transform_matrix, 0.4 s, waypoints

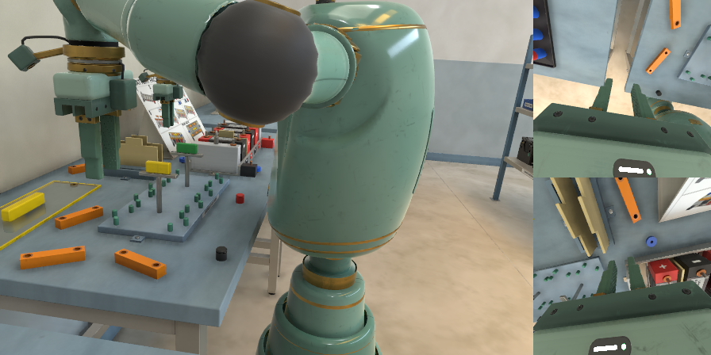R 523 -350 151, -2 0 -100, -1 -100 0, 20. L 330 385 234, 0 -1 -100, 1 -100 1, 34. Base. Camera 46 879 397, 12 -95 -30, -99 -15 5
right matrix: 1.000 -0.008 -0.015 0.523 -0.008 -1.000 0.000 -0.350 -0.015 0.000 -1.000 0.151; gripper: 0.020
left matrix: 1.000 0.005 -0.001 0.330 0.005 -1.000 -0.008 0.385 -0.001 0.008 -1.000 0.234; gripper: 0.034
base: 0.000 0.000 0.000

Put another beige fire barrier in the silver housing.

right matrix: 1.000 -0.008 -0.008 0.604 -0.009 -1.000 -0.010 -0.276 -0.008 0.010 -1.000 0.140
left matrix: 1.000 0.006 -0.001 0.330 0.005 -1.000 -0.010 0.385 -0.001 0.010 -1.000 0.234
